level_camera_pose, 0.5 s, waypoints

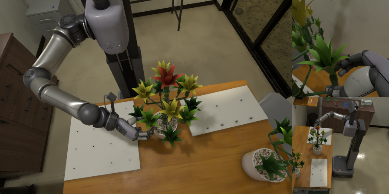R -33 508 159, 77 50 39, 45 0 -89, 29, tips 13 19 104, 20 60 105, 5 60 105, -9 34 55. Base. Camera 807, -8 88 47, 100 9 0
R492627290577550539545500411029t500500500i500500500m500500500r500500500 B500500500

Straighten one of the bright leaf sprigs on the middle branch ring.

R492627290577550539545501411019t500505500i500495500m500495500 B500499500
